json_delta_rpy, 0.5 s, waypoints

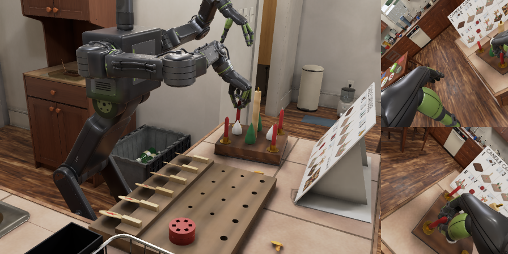R 445 103 129, -2 4 -100, 98 21 -1, 3, tips 15 36 124, 25 57 126, 6 51 125, -11 43 55, -22 42 51. L 340 341 321, 0 0 -100, -100 0 0, 96, tips 15 12 123, 21 -106 124, 4 -106 125, -13 -107 122, -28 -104 102. Base. Camera 813 -1186 563, -37 85 -37, 91 41 3

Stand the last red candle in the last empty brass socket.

{"right": {"position": {"x": -0.1, "y": 0.2, "z": -12.3}, "grip": 0.00, "thumb": {"thumb_x": 2.4, "thumb_y": 9.2, "thumb_z": -2.8}, "index": {"index_x": -2.5, "index_y": -9.6, "index_z": -3.7}, "middle": {"middle_x": 0.1, "middle_y": -0.2, "middle_z": 0.0}, "ring": {"ring_x": -0.1, "ring_y": -0.3, "ring_z": 0.0}, "little": {"little_x": 0.6, "little_y": -0.4, "little_z": 0.3}}, "left": {"position": {"x": 0.0, "y": 0.1, "z": 0.0}}}
